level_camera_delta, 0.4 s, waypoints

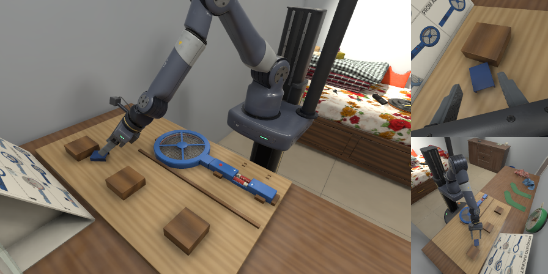R -298 458 578, -72 70 -3, 0 4 100, 58. Camera 528, 4 57 82, 100 -6 0

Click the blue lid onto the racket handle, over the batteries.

R477515500504497502500
